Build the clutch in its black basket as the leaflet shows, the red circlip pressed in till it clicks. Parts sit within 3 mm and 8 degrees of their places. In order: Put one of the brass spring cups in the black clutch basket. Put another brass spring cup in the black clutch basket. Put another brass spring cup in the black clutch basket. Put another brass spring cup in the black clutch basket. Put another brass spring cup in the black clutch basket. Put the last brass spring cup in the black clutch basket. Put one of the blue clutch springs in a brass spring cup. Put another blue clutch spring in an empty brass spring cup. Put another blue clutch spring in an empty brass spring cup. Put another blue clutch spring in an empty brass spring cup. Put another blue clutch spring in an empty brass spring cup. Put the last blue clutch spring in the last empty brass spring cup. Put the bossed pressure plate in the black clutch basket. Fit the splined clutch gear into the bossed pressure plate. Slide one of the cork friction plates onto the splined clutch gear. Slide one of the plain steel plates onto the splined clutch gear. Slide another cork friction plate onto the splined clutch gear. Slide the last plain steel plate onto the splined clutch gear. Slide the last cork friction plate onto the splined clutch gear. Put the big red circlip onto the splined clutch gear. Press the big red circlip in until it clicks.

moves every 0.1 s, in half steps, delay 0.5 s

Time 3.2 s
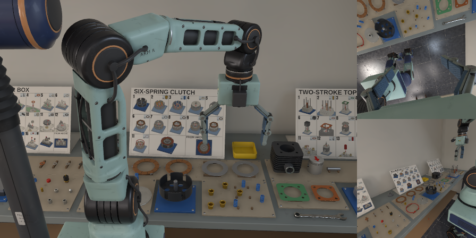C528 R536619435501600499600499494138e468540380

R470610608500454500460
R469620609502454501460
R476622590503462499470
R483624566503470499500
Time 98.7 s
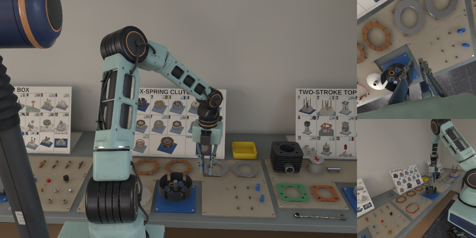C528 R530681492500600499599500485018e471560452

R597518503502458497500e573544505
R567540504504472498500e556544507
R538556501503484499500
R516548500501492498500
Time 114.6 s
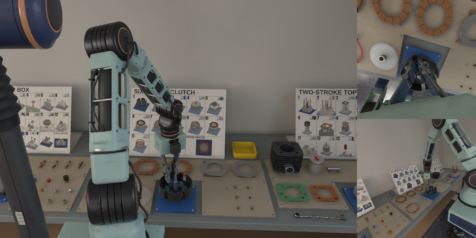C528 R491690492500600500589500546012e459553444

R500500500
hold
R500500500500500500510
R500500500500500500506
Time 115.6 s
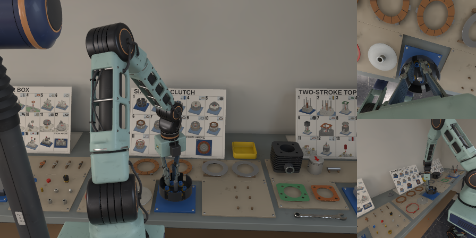C528 R492692492500600500589500546018e459554446

R500458500
R500448500
R498460499
R494480499500502500500
R477492496498512499500
R455498490498522499500
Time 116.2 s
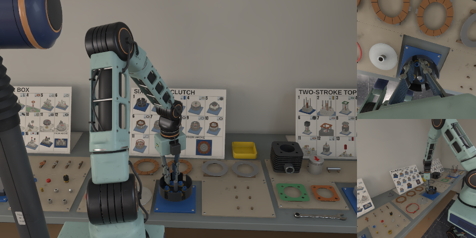C528 R492689492500600500589500546018e459553444

R426500485500536500500
R403502481500548500500
R397512478500550500500e448496479
R405528480499546502500e448506493
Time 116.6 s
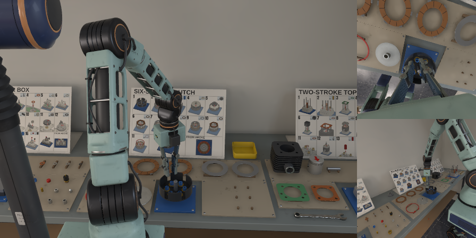C528 R491681492500600501590500544018e457550437

R432550486499532502500e459518518
R461562491499520502500e474526538
R484550495e488522537
R497530498e499514522
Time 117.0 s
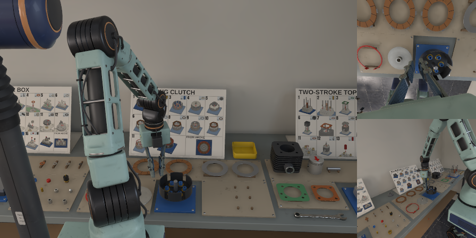C528 R476681489501600500598499521018e452548433

R500512500500500500500e503506511
R500504500e502502504
Re502500501
hold
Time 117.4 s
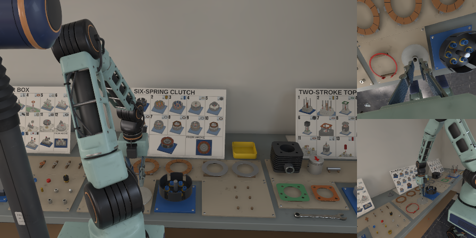C528 R461691486501600500600499496018e442551436

hold
R500510504500500500520
R499520506
R498526503
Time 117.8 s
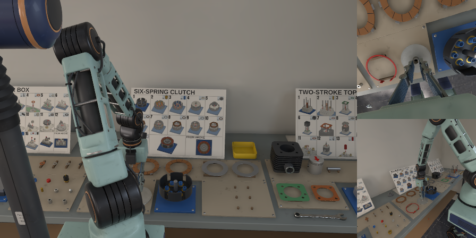C528 R460695486501600499600499495018e442553439

R499524502
R500514500
hold
R501500498
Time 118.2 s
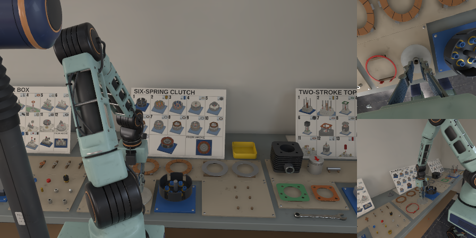C528 R460697487501600499600499495031e441554441

hold
R500500500500500500477
hold
hold
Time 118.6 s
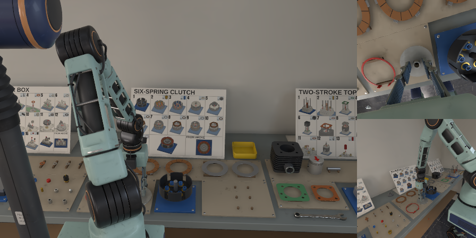C528 R460700487501600499600499495038e441556444

hold
hold
hold
hold
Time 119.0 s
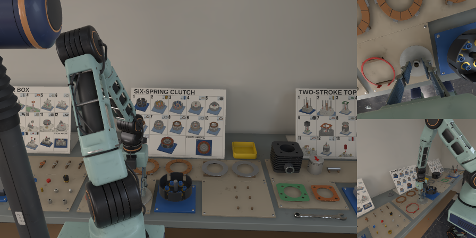C528 R460700487501600499600499495032e442556444

hold
R500492500
R500480500
R500454500
R500428500
R509414501
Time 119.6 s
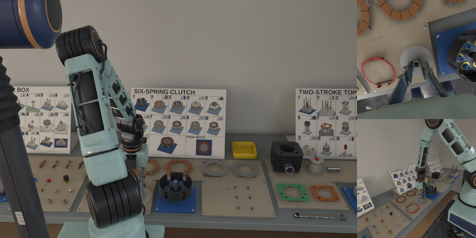C528 R460700487501600499600499495023e441556444

R522416499500500500500
R550442497
R579468495
R601486496e529500510
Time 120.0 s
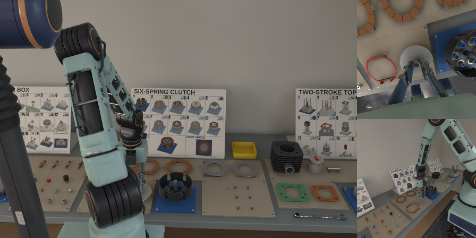C528 R460691487501600500600499495023e442551436

R611494495e527504520
R603500493e527506525
R585500493e525506521
R555500497e515506513
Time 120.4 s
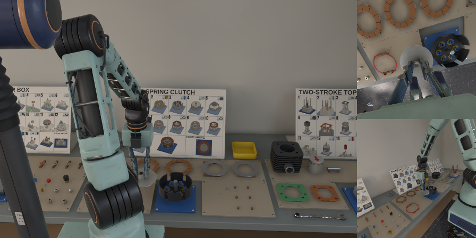C528 R468678486500600500600500495023e447546428

R529502498
R510508499
R502512501
R500510500
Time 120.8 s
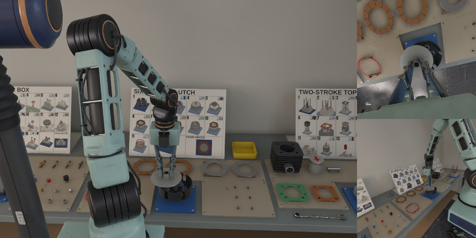C528 R490678484500600499600500495023e454547431

hold
hold
hold
hold
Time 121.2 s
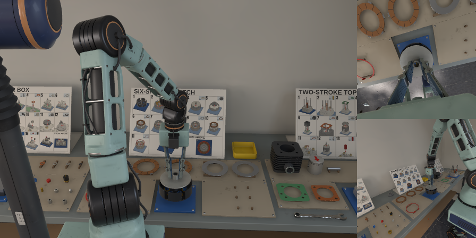C528 R496679484500600499600500495023e456548434

hold
R500500500
R500502500
R500506500
R500508500
R500510500
R500508500
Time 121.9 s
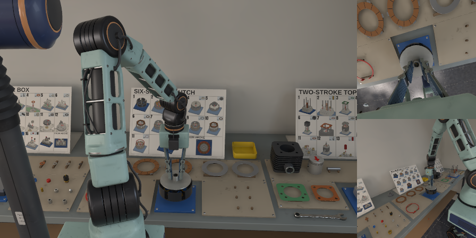C528 R496680484500600500600499495023e456549435

R500508500
R500508500
R500508500
R500508500
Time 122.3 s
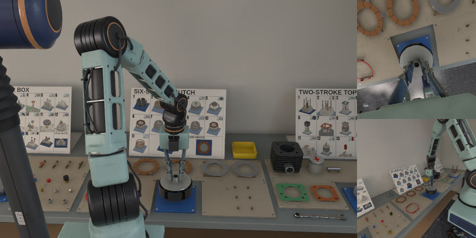C528 R496682484501600499600499495023e456549437

R500508500
R500508500
R500508500
R500510500
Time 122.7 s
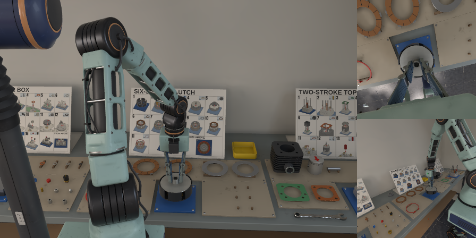C528 R496684484500600499600500495023e457550438

R500510500
R500506500
hold
hold
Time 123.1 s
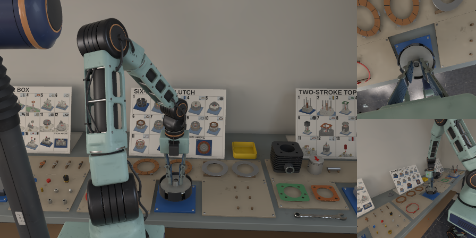C528 R496686484500600499600499495023e457551439

R500500500500500500510
hold
hold
hold
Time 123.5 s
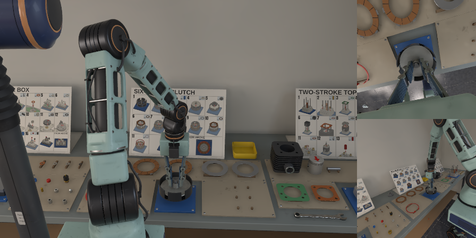C528 R496688484500600499600499495023e457552441

hold
hold
R500490500500500500517
R500476500
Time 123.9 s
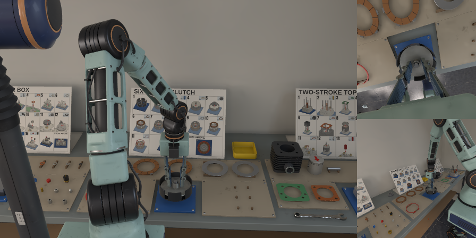C528 R496688484501600499600499495034e457552441

R500452500
R496434500
R483438506500502500500
R463458516502504501500
R433482533504508500500
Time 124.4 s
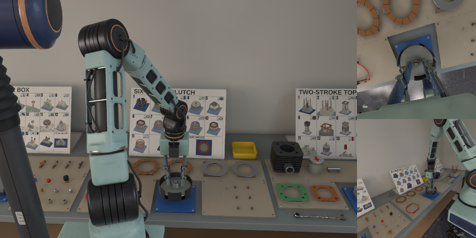C528 R496685484501600500600499495044e457551439

R408494546507512500500e462502494
R395500557507512500500
R389500565507512500500
R390502570509514501500
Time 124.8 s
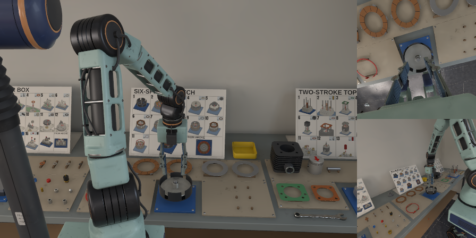C528 R493674485501600500600499494051e456547431

R395500573510514499500
R400500581510514499500
R405500588510514499500
R413502595510514499500e438544540
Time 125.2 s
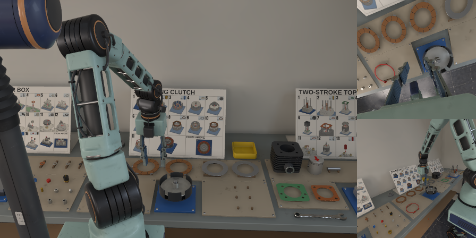C528 R471673498502600506599499484051e446547430

R420502599510512499500e440552544
R427500606510512499500e449560549
R438500612510514499500e457566554
R450500619510514499500e467574562
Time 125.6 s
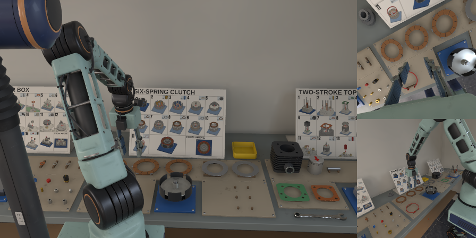C528 R449673516505599512596499473051e434554436

R459502622510512499500
R474500626511512497500
R483500624511512497500
R493500604510510499500
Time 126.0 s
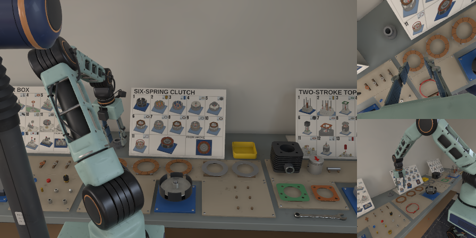C528 R434673539508598517593498463051e422567447

R502502577507508500500
R505502547
R506508522504502500500
R502528508
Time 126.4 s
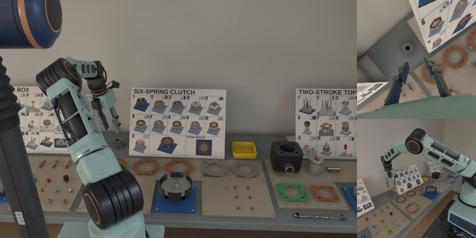C528 R427672565513597522589498454051e420587464

R501554503
R502576501
R503582499
R500560500
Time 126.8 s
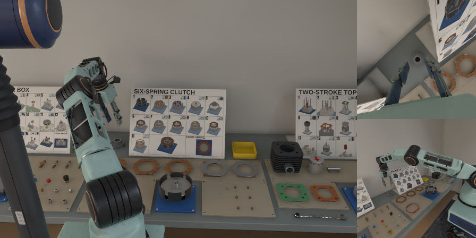C528 R427674576515596524587499450051e425599472

R500534500
R500512500
hold
hold
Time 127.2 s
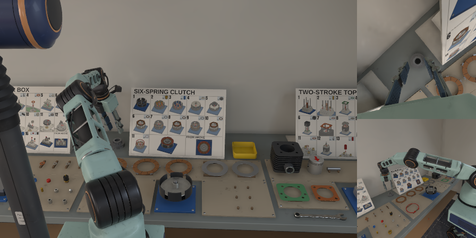C528 R427686577515596525587499450051e424602473

hold
hold
R502512504
R504522505503500499500
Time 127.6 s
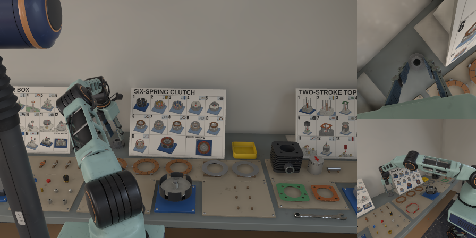C528 R428693577515596525587500451051e423606473

R504528505
R502526501
R500516500
hold
hold
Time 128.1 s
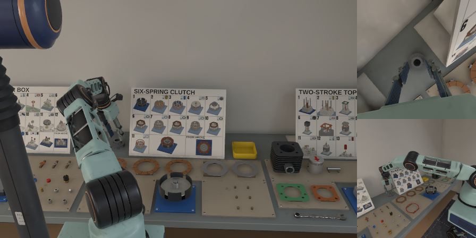C528 R428695577515595526587500451051e423607474

hold
R502500501500500500483
hold
R500500500
